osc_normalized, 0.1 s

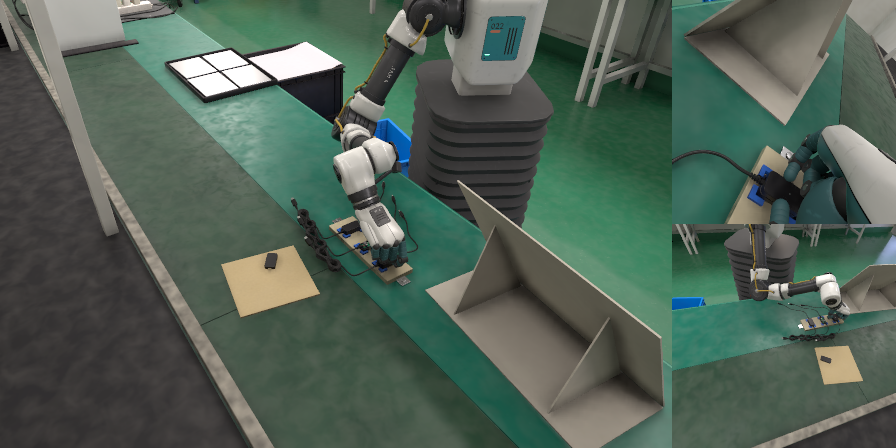R 476 -297 18, 3 4 -100, 84 54 4, 10, tips 18 29 106, 18 64 108, 7 44 65, -10 43 57, -22 41 52. Base. Camera 1359 -431 810, -79 2 -61, 3 100 -1

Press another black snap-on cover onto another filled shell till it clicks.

[0.000, -0.003, -0.005, 0.000, 0.000, 0.000, 1.00, 0.000, 0.000, 0.000, 0.000, 0.000, 0.000, 0.000, 0.003, -0.006, 0.000, 0.000, 0.000, -0.002, 0.007, -0.006, 0.000, 0.000, 0.000]
